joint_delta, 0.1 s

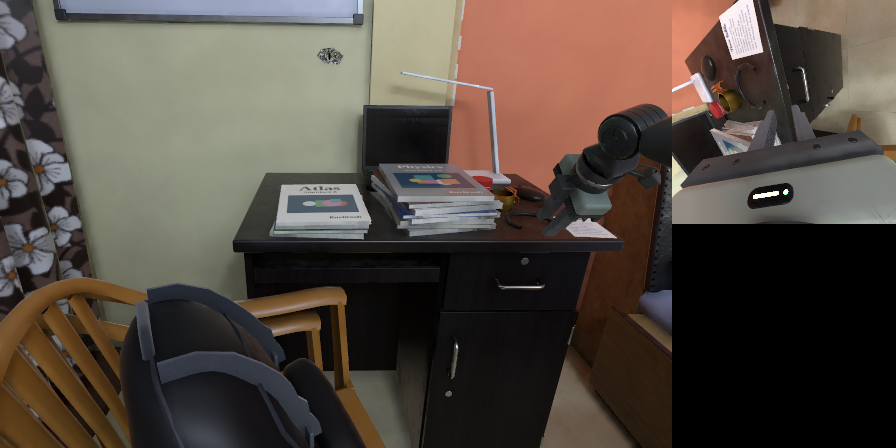R joints -18 106 -14 -54 -67, 801 198 247, 62 0 -79, -79 0 -62, 28. Torso joints 523. Camera 61 640 545, 93 -3 -38, -3 -100 1

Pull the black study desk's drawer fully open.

T472
